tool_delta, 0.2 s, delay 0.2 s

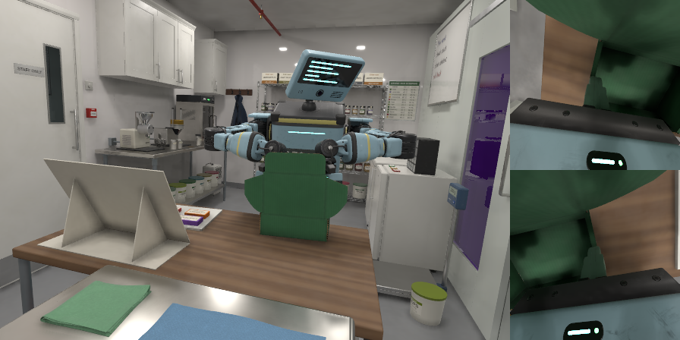R 57 326 1132, -13 97 -19, -96 -8 27, 0. L 270 309 1073, 4 97 -22, -96 9 26, 0. Base. Camera 1280, 1 17 99, 100 -4 0

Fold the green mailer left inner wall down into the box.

R498502510499499500501 L499501512500500500501 B500500500
